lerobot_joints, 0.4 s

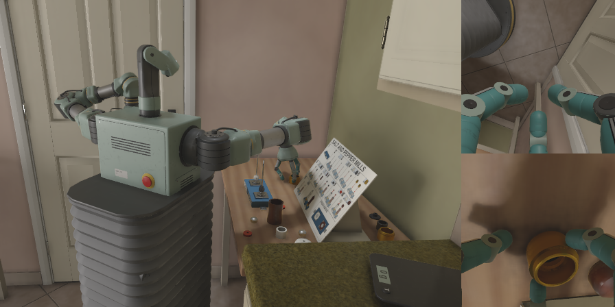R joints 93 30 -107 64 -123 100 -93, 628 -302 24, 2 -22 -98, 11 -97 22, 59, tips 0 -37 147, 33 19 147, -33 19 147. L joints 94 73 -65 137 -120 139 105, 300 327 186, 0 0 -100, 1 100 0, 23, tips 0 20 147, 17 -10 147, -17 -10 147. Torso joints 297. Base. Camera -746 -648 605, 85 41 -33, 44 -89 4
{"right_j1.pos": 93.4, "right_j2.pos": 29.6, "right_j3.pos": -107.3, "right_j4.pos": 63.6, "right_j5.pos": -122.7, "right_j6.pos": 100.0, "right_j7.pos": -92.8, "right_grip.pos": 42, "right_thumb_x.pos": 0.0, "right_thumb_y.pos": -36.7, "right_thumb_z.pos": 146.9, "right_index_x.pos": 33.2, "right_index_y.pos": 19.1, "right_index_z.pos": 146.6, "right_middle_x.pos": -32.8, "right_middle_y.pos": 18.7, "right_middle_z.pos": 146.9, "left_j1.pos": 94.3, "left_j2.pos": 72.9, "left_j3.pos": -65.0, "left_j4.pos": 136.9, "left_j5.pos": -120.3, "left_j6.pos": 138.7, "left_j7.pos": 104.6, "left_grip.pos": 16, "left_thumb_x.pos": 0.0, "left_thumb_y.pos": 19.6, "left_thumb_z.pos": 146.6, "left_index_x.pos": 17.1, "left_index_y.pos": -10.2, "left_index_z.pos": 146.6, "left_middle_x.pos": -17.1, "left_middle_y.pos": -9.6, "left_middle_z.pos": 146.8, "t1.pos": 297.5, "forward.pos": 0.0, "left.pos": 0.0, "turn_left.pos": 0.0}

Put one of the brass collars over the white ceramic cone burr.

{"right_j1.pos": 93.4, "right_j2.pos": 29.5, "right_j3.pos": -107.3, "right_j4.pos": 63.5, "right_j5.pos": -122.6, "right_j6.pos": 100.0, "right_j7.pos": -92.8, "right_grip.pos": 26, "right_thumb_x.pos": 0.0, "right_thumb_y.pos": -30.2, "right_thumb_z.pos": 144.8, "right_index_x.pos": 24.3, "right_index_y.pos": 14.2, "right_index_z.pos": 144.3, "right_middle_x.pos": -23.6, "right_middle_y.pos": 13.7, "right_middle_z.pos": 144.5, "left_j1.pos": 94.3, "left_j2.pos": 72.8, "left_j3.pos": -65.0, "left_j4.pos": 136.8, "left_j5.pos": -120.3, "left_j6.pos": 138.7, "left_j7.pos": 104.6, "left_grip.pos": 17, "left_thumb_x.pos": 0.0, "left_thumb_y.pos": 20.2, "left_thumb_z.pos": 146.2, "left_index_x.pos": 17.6, "left_index_y.pos": -10.0, "left_index_z.pos": 147.2, "left_middle_x.pos": -16.9, "left_middle_y.pos": -9.6, "left_middle_z.pos": 146.9, "t1.pos": 297.5, "forward.pos": 0.0, "left.pos": 0.0, "turn_left.pos": 0.0}
